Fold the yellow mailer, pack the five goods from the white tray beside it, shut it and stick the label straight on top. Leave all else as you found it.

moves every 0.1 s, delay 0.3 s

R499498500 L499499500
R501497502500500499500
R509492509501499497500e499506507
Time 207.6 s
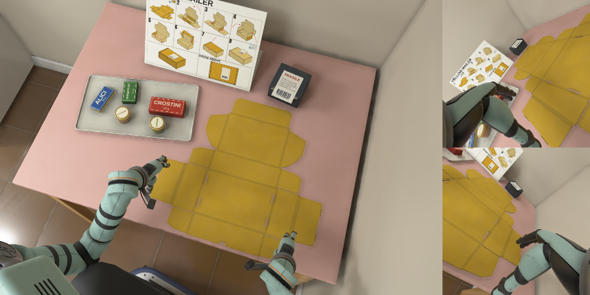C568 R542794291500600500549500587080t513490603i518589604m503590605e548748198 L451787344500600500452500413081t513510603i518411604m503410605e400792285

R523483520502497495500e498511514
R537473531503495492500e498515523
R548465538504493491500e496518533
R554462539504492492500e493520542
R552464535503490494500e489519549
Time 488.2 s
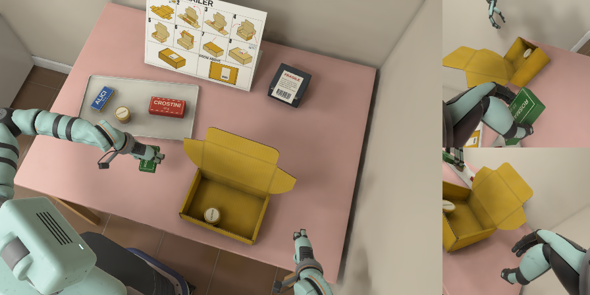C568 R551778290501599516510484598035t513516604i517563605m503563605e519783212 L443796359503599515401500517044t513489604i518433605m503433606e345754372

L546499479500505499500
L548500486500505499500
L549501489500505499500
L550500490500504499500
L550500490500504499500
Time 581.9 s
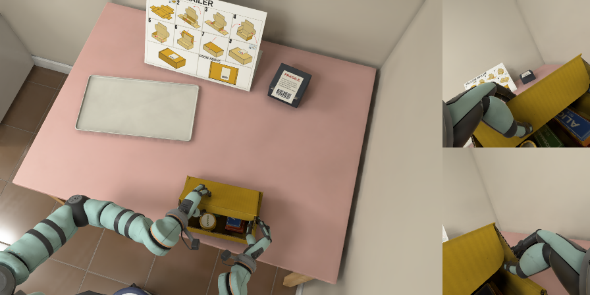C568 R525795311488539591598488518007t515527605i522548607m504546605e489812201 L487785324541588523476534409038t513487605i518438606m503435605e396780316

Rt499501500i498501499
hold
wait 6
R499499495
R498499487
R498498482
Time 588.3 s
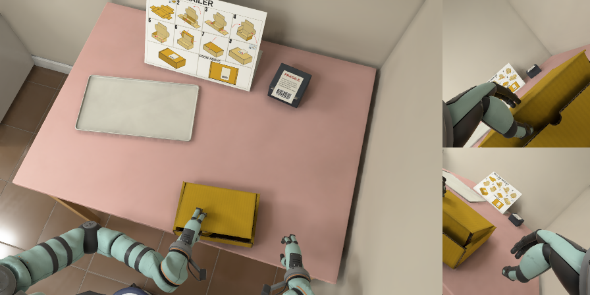C568 R543788291489595529521474594026t513520605i518559605m504558605e538749183 L484798311524587543481548414043t513489605i518436606m503432606e402793299

L500498499499497501500t500498500i500501500m500502500
L501496499498494502500t500502500i500499500m500499500
L501495498496495503500t500503500i500498500m500498500
L500495498494498503500t501502500i500497500m500497500
L499496498493499503500t501501500i500497500m500497500
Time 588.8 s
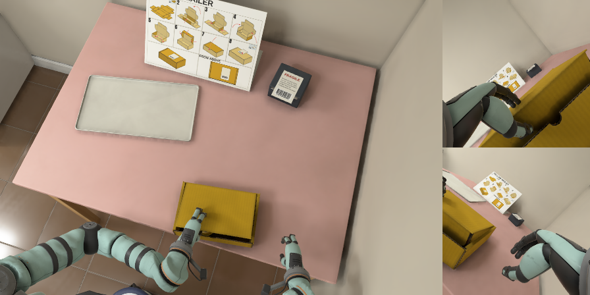C568 R543788291489595529521474594026t513520605i518559605m504558605e538749183 L484798311523588543482547413042t513489605i518436605m503432606e403793298

L498496498493499503500t501504500i500493500m500495500e506497496
L498496499494499503500t501507500i500488500m500492500e506496498
L499496498495499503500t500505500m500494500e507496497
L499497497496500502500i500496500e505497498
L498497497497500500500
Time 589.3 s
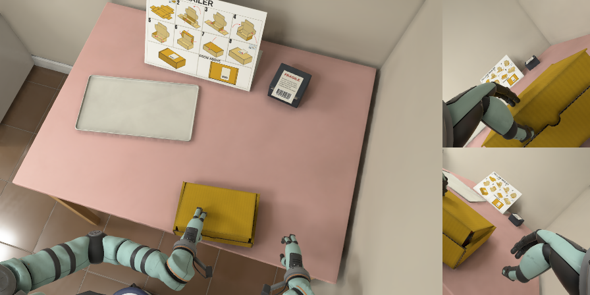C568 R543788291489595529521474594026t513520605i518559605m504558605e538749183 L484796310515593534484536408052t513494605i518431606m503428606e407794292

hold
hold
L499498500500500500500
Lm500501500
hold
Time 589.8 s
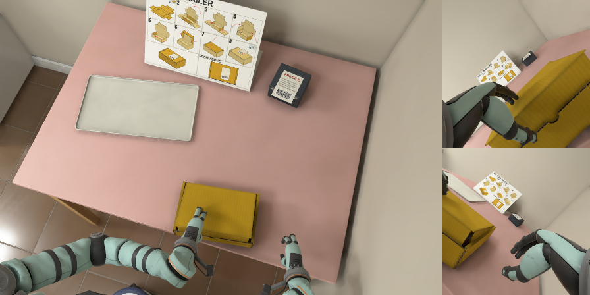C568 R543788291489595529521474594026t513520605i518559605m504558605e538749183 L484796309512595527484529406064t513499605i518422606m503422606e409793291

hold
L500500496e502497503
L501501493e503496503
L500502494499500501500e503497501
L499503496498500502500e502497501
L499505496498499502500e501498502
L499507496498499501500m500503500e501498502
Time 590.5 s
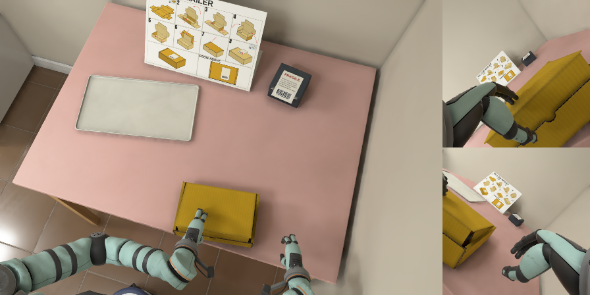C568 R543788291489595529521474594026t513520605i518559605m504558605e538749183 L484796307512595528484529406064t513499605i518422606m503423606e409793291

L499507496497500501500i500501499m500504499e500499502
L498506497497500501500e500498503
L498506497498500502500i500501500m501505499e501498503
L498505498498500502500e501497503
L499505498497500501500m500505500e501497503
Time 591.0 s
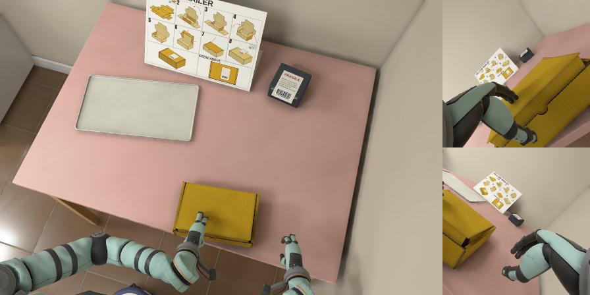C568 R543788291489595529521474594026t513520605i518559605m504558605e538749183 L484800305509597524484525405065t513499605i518422605m503420605e410792291

L499505498497500501500e501497504
L498504499498499501500e501497504
L498503499499499501500m500504501e501496504
L499502499500500501500e502495504
L499500499500500501500e502496503
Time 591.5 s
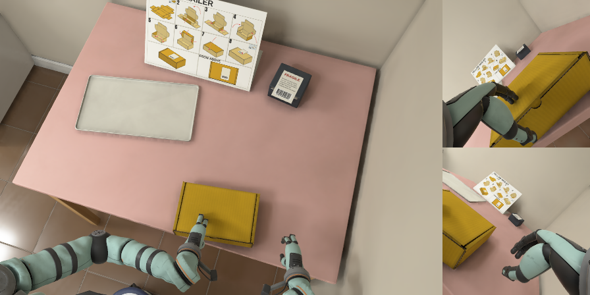C568 R543788291489595529521474594026t513520605i518559605m504558605e538749183 L484803304506598521484521404064t513499605i518423605m504422604e410791292

Le502497502
hold
hold
L498500500
L498501500
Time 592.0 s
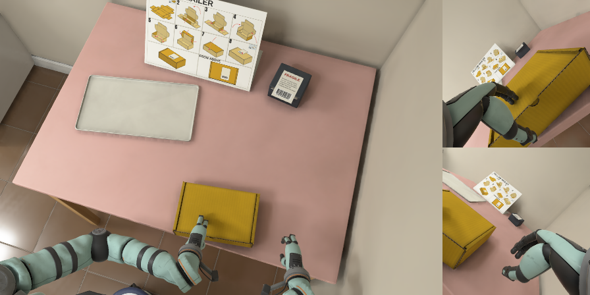C568 R543788291489595529521474594026t513520605i518559605m504558605e538749183 L484804304504598521484521404063t513499605i518423605m504423605e411790293

hold
L499501499
L499502499m500502501
hold
Lm500503501
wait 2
L496502504
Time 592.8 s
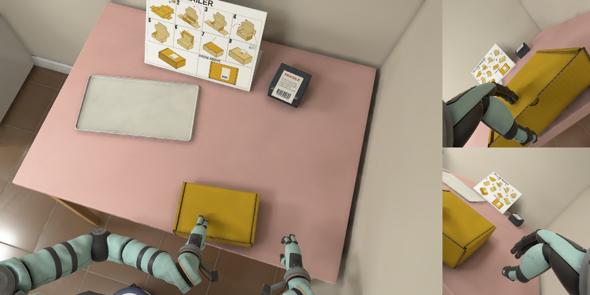C568 R543788291489595529521474594026t513520605i518559605m504558605e538749183 L484804304504598521484522404064t513499605i518423605m504422605e411790293

L491502509
L486502513
L485503515
L485503515m498499502
L485503515m498498502
L485503516m497496502
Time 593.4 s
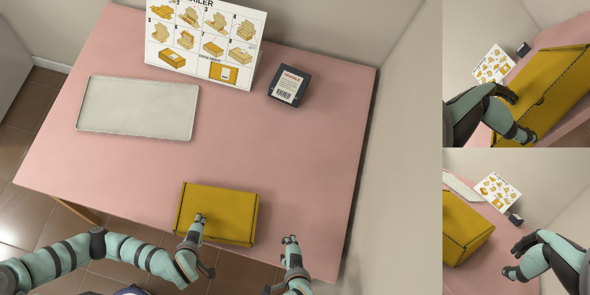C568 R543788290489595529521474594026t513520605i518559605m504558605e538749183 L482804306504598521484522404062t513499605i518423605m505426605e408791296

L486503516
L485503516m497495502
L485503516t499499500m498495502
L485503516t499498500m498495502
L485503516m498495501
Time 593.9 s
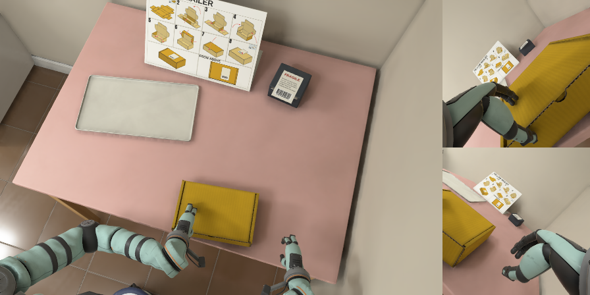C568 R543788290489595529521474594026t513520605i518559605m504558605e538750183 L475804314504598521483522404062t513500605i518423605m504426605e401792301

L485503516
L486503515
L486502515i500501500
L485502515t501492500i500505500m500503500
L488502512t501484500i499510500m501508499
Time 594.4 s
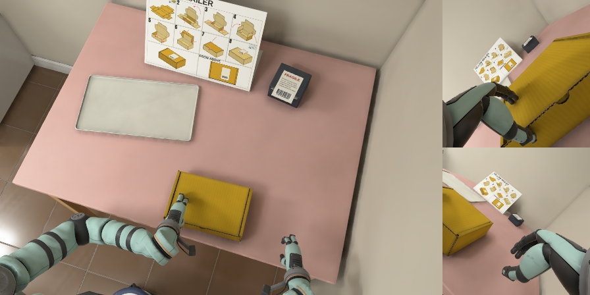C568 R543788291489595529521474594026t513520605i518559605m504558605e538749183 L468804321504598521483522404064t512499605i518423605m503421606e394793306

Lt502476498i499516499m501512499
L497501502t501480499i499512500m500509500
Lt501485499i500509500
Lt501493500i500505500m500502500
L499496502t501484499i500510500m500505500
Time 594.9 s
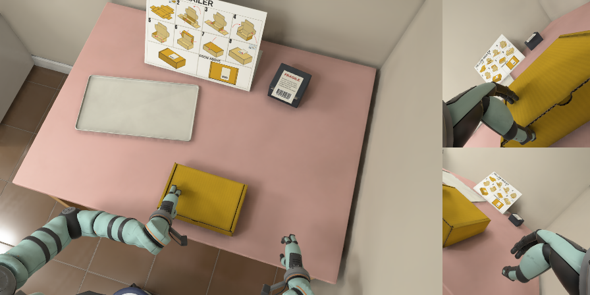C568 R543788291489595529521474594026t513520605i518559605m504558605e538749183 L463804327504598521484522404059t513496605i518426605m503423605e388792310

L498485502t502471495i500518498m500509499
L494474503499503500500t503467492i499520497m500510499e503496502
L486470503500508500500t503474491i500516496m500510499e491492512
R497494500 L480473505501512500500t502479489i500519493m500517496
R497493502501501499500 L484485504501509500500t497515506i501495503m500500501
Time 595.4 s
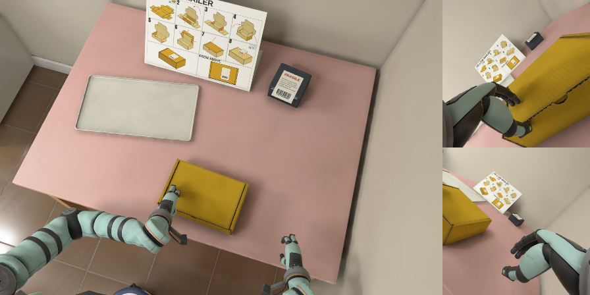C568 R543789291489595529521474594026t513520605i518559605m504558605e538749183 L463802328504598520484521404034t513481604i518438605m503430605e389793309

Lt497515508i500496503m500501502
R499498500500500500500 L499499500t498512507i499498503m500504503
Lt500502502i500502501m500510501
Li500503500m500505500
Lt502483494i499511496m500503498
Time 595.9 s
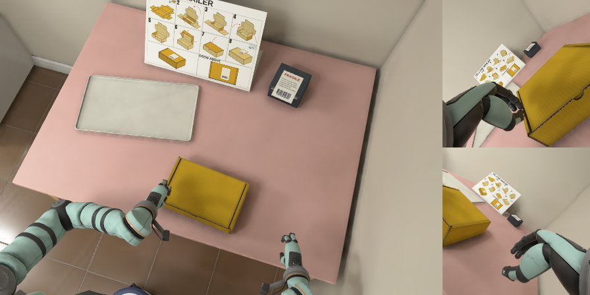C568 R543787292490595530521473594026t513520605i518559605m504558605e538749183 L456792330507598520471522407011t513468602i518448605m503441604e382789314

Lt500499500i500502500m500503500
R497493501501501499500 L495496500500502500500t501492497i500505498m500504499
R495487503501502499500 L491494501501505499500t500496498
R495488503501502499500 L489493501501506499500t500505502i500498501m500501501
L488492501501507499500m500500501
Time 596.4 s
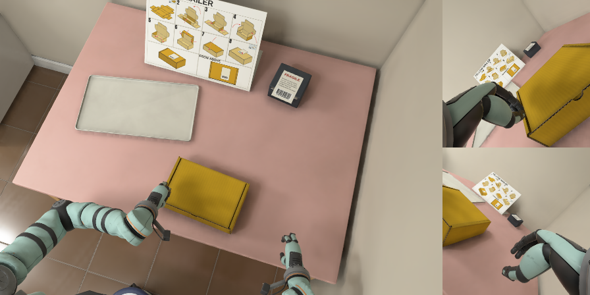C568 R543787291489595530521473594026t513520605i518559605m504558605e538749183 L457792330507598520471521407000t513463603i517454604m503449605e382789314

R493498510503503497500 L484490503501510499500t500506502
R487500522506507494500 L477487506501514500500
R482499530508510492500 L472486509501517500500
R481499533510511492500 L471485509501518499500
R482499533510512491500 L474485507501516499500
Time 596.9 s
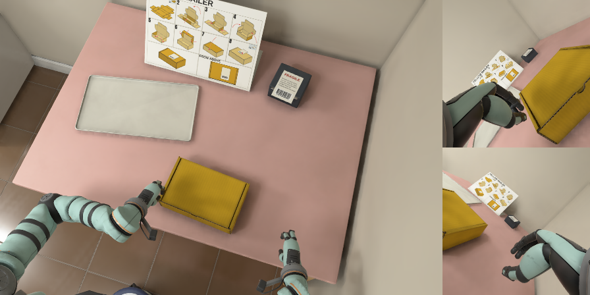C568 R541783294493594533524470592026t513520605i518559605m504558605e538749185 L451788331511597521459524412004t513469605i518452605m503452605e373786320

R482499532510512491500 L478487506501514500500
R482500532511512491500 L486492504500509500500
R482500532511511492500 L494496501
R482501532510511492500 L499498500500501500500
R482501532510512491500
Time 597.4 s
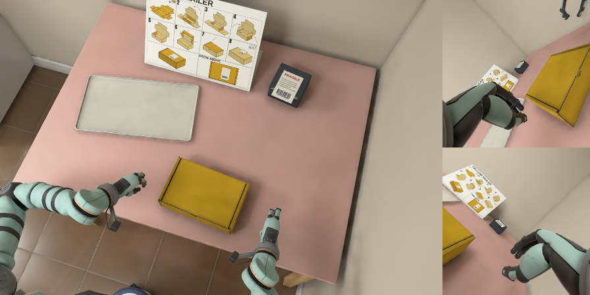C568 R533784312515587547536451580026t513520605i518559605m504558605e534767201 L438781335518596519435526429005t513470605i518452605m503452605e348776324

R482501532510512491500e468522540
R482500532510511491500e468515539
R483501529509510492500e469510535
R486500524507509493500
R491500514505506495500
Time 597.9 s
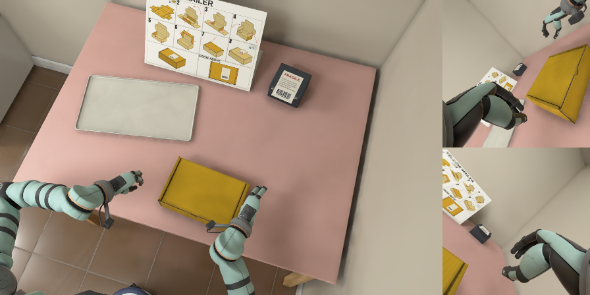C568 R525784331538573556542432560026t513520605i518559605m504558605e519784222 L436781336518597519432526431005t513470605i518452605m503452605e346775324

R496499505
hold
R500499498 L500498498
hold
hold
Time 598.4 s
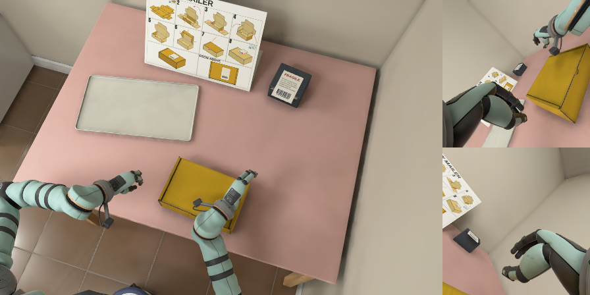C568 R519784342552563558542422547026t513520605i518559605m504558605e507787234 L436781336518597519432526431005t513470605i518452605m503452605e346775324

hold
R501499498
hold
hold
hold
B503497503
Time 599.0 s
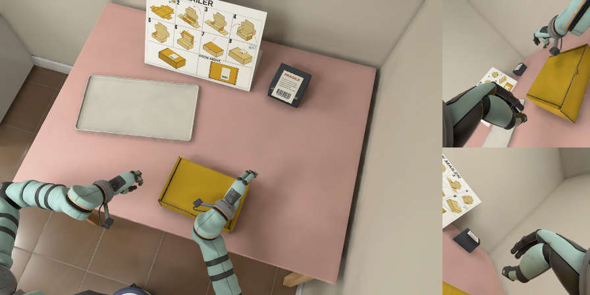C568 R520785342552563558542422547026t513520605i518559605m504558605e507787234 L436781336518597519432526431005t513470605i518452605m503452605e345775324

B509491509
B517483517
B525476524
B533469531
B539464537
B543460542
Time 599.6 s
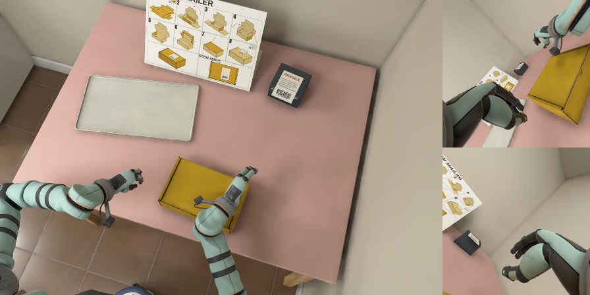C568 R520784346551562559540422548026t513520605i518559605m504558605e512787238 L437780337518596519434527429005t513470605i518452605m503452605e348775323

B546457545
B548456546
B548456545
B546458543
B542461540
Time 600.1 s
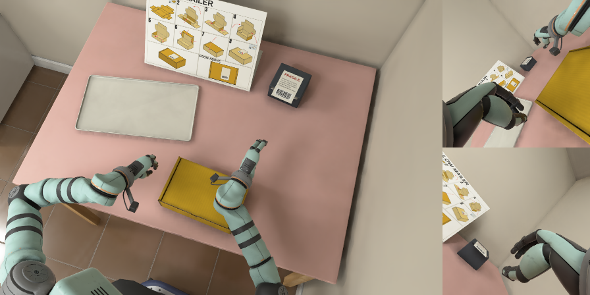C568 R529785369542563566533422553026t513520605i518559605m504558605e535787261 L448781349515596522445526421005t513470605i518452605m503452605e360775322

B537466536
B531471530
B523478522
B515485515
B507493507
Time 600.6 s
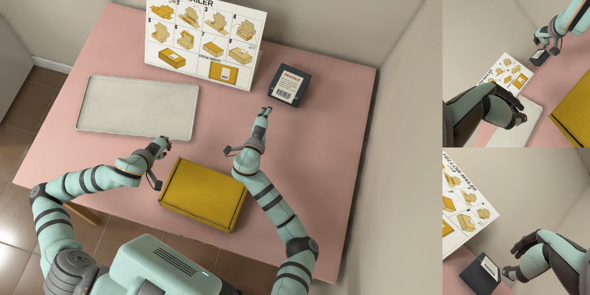C568 R534785397530563572524422558026t513520605i518559605m504558605e557787290 L457781364511597524458526413005t513470605i518452605m503452605e374775323

hold
hold
hold
hold
hold
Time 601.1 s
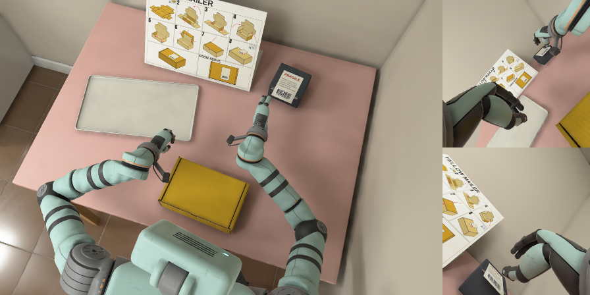C568 R534785405527563573521422559026t513520605i518559605m504558605e562787300 L459781368510597524463526411005t513470605i518452605m503452605e378775324

hold
hold
hold
hold
R509510502501503500500
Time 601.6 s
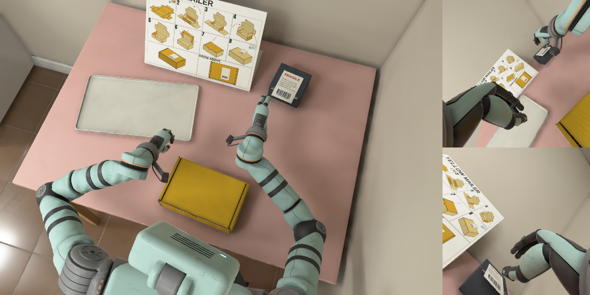C568 R534785405527563573521422559026t513520605i518559605m504558605e562787300 L458781369510597524463526411005t513470605i518452605m503452605e378775324

R517521504501506500500
R521526505502506499500
R522527507502506499500
R519525510501505500500
R515521513501503500500
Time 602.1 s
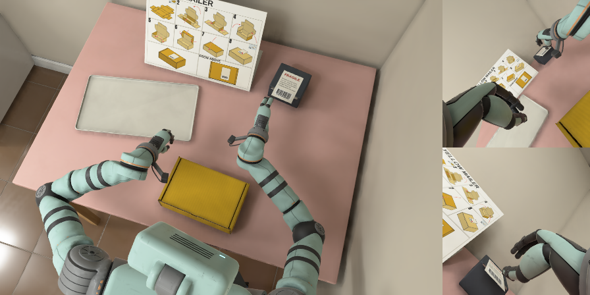C568 R537789406530562572524422557026t513520605i518559605m504558605e561788299 L458781368510597524463526411005t513470605i518452605m503452605e378775324

R512515515e491489513
R510510516500501500500e491486515
R509504516
R508500515
R508498515
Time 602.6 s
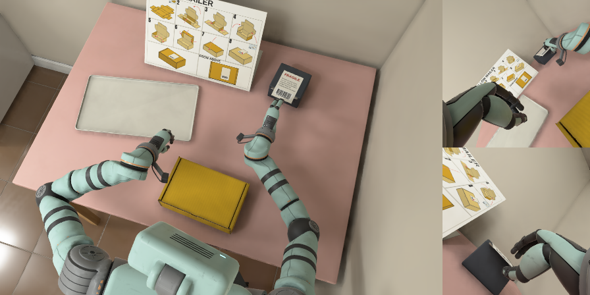C568 R547803413536560572527420553026t513520605i518559605m504558605e558787302 L458781368510596524463526411005t513470605i518452605m503452605e378775324

R508498513
R505498507
hold
hold
hold
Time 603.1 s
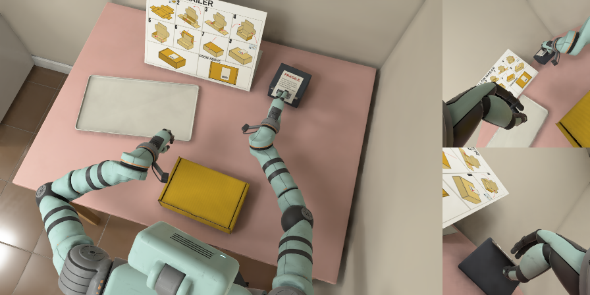C568 R551805422537560571527420553026t513520605i518559605m504558605e552781309 L458781368510596524463526411005t513470605i518452605m503452605e378775324

hold
hold
R500497498
hold
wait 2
Rt500506500i500495500m500495500
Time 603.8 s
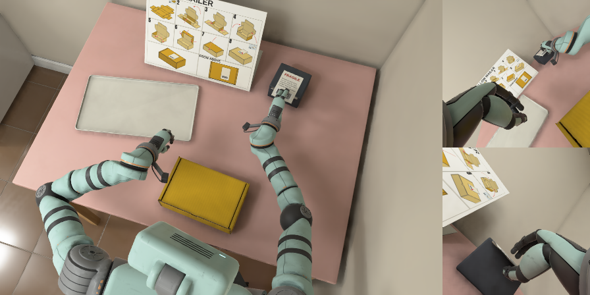C568 R551804423536560571527420554026t513520605i518559605m504558605e552780309 L458781368510597524463526411005t513470605i518452605m503452605e378775324

hold
Rt500506500i500495500m500495500
Rt500505500i500494500m500495500
Rt500505500i500495500m500495500
Rt500505500i500494500m500495500
Rt500505500i500494500m500495500
Rt500505500i500494500m500495500
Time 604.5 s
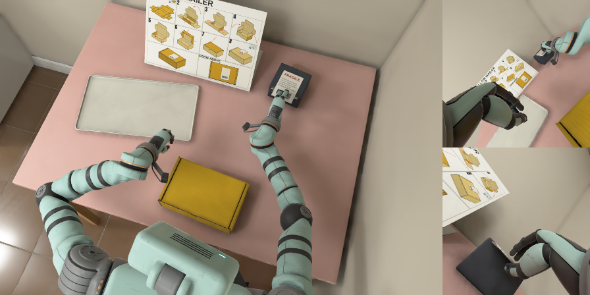C568 R551804422536560571527420553013t513526605i518553606m504552605e552780309 L458781368510597524463526411005t513470605i518452605m503452605e378775324

Rt500506500m500495500
Rt500505498i500496498m500498499
Rt500510496i499494497m500497498
hold
Rt500508497
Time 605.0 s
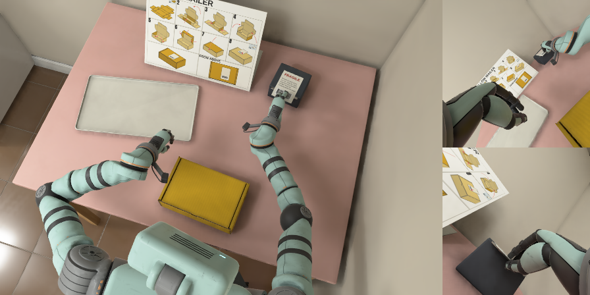C568 R551804422536560571527420553004t513530606i518546606m504547606e552780309 L458781368510596524463526411005t513470605i518452605m503452605e378775324

Ri500494498m500496498
Rt501507498i500493498m500495498
Rt501508497i499492497
Rt501509497i499491497
Rt501511496i499491496m500494497
